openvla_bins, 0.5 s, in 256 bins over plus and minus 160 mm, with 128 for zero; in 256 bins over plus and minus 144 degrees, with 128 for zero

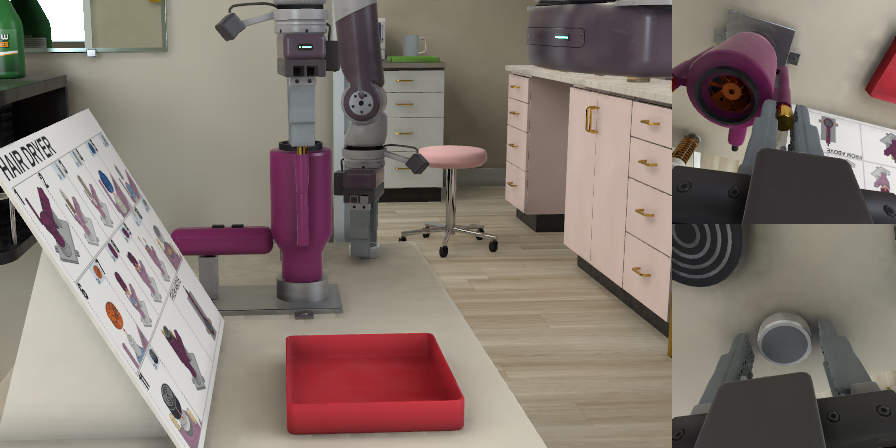R 45 31 1563, 1 98 19, 20 -19 96, 62. L -42 -108 1218, 1 98 19, 15 19 -97, 16. Base. Camera 361, 0 -98 -20

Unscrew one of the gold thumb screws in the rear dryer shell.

128 128 129 128 128 128 168 128 128 128 128 78 118 0 128 128 128
